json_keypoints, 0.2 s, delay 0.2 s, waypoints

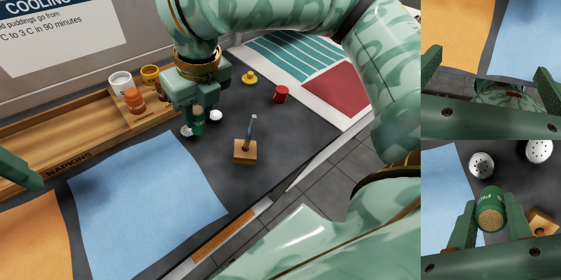R 436 -171 92, 9 1 -100, 1 -100 -1, 31. L 389 138 181, 0 0 -100, 0 -100 0, 110. Base. Head -34 54. Camera 198 -41 387, 48 -33 -81, -57 -82 0
{"right": {"points": [425.3, -172.1, 211.8, 435.9, -146.0, 92.4, 436.2, -196.8, 92.1]}, "left": {"points": [388.5, 138.3, 301.0, 388.6, 73.3, 181.0, 388.5, 203.3, 181.0]}, "base": [0.0, 0.0, 0.000], "head": [-0.601, 0.949]}

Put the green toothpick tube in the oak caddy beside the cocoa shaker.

{"right": {"points": [489.0, -209.7, 226.9, 499.8, -186.0, 107.5, 500.1, -232.0, 107.3]}, "left": {"points": [388.3, 138.3, 300.9, 388.4, 73.3, 180.9, 388.3, 203.3, 180.9]}, "base": [0.2, -0.7, 0.000], "head": [-0.596, 0.941]}
